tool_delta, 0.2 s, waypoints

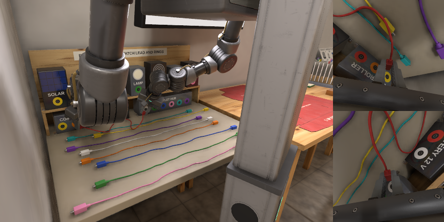R -102 385 930, -35 84 41, -92 -40 3, 14. L -355 382 765, -31 89 34, -42 19 -89, 14. Base. Camera 437, 1 38 93, 100 -2 0

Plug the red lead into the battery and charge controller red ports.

R529533505484505489486 L503494498512502513486 B500500500
